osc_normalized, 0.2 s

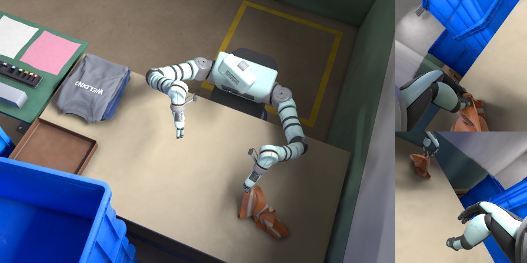R 621 -152 1063, 0 0 -100, 92 38 0, 44, tips 13 11 105, 17 68 106, 4 68 105. L 730 219 987, 7 -1 -100, -98 20 -8, 1, tips 11 -27 105, 18 -40 105, 3 -42 106. Base. Camera 1419 178 2671, -45 -14 -88, -38 92 5

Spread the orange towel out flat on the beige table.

[0.000, -0.002, 0.000, 0.000, 0.000, 0.000, -0.11, 0.000, 0.000, 0.000, 0.000, 0.000, 0.000, 0.000, 0.000, 0.000, -0.122, -0.089, 0.155, -0.005, -0.022, 0.073, 1.00, 0.000, 0.000, 0.000, 0.000, 0.000, 0.000, 0.000, 0.000, 0.000, 0.000, 0.000, 0.000]
